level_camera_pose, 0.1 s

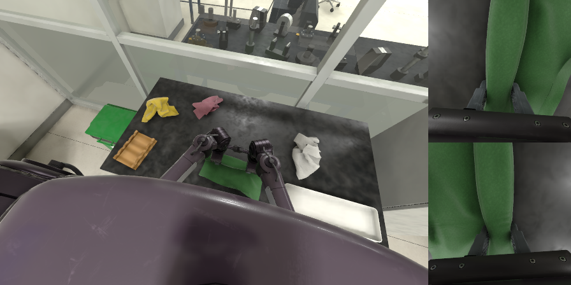R 171 745 258, 0 100 0, 28 0 96, 35. L 22 745 304, 0 100 0, -29 0 -96, 39. Base. Head 15 62. Camera 1558, 0 88 47, 100 0 0
R543686315500600500528500596035 L505686326500600500471500404039 B500500500 E500500

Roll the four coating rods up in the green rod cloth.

R543686315500600500529500596029 L505686326500600500471500404033
